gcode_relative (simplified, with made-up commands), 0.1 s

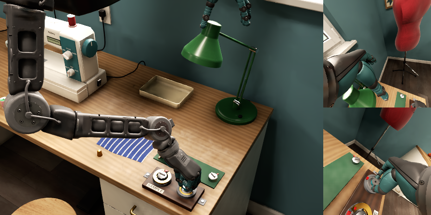R 400 -131 46, -1 -2 -100, 100 2 -1, 11, tips 15 28 124, 15 64 125, 6 44 65, -10 43 58. L 393 49 514, 18 -21 -96, -76 -65 0, 96, tips 15 12 123, 21 -106 124, 4 -106 125, -13 -107 122. Base. Camera 716 -788 917, -42 67 -62, 85 53 0

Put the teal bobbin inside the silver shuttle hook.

T1 G91 G1 X0.2 Y-0.1 Z-1.7 A0.0 B0.0 C0.0 S0.0
